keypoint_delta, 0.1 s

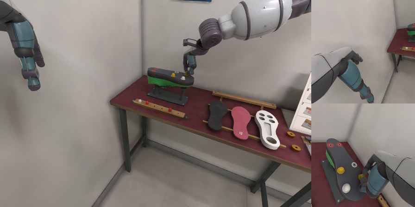R 190 333 773, 0 100 -2, -13 2 99, 2, tips 24 41 134, 27 71 135, 9 56 78. L -292 161 351, 0 100 0, 51 0 -86, 119, tips 21 13 152, 30 -130 154, 6 -130 154. Base. Camera 497, 2 58 82, 100 -4 0

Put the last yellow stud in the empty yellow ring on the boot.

R497501496492500507511500496t502507497i501495498m500500500 L499501500500499500500499501 B500500500
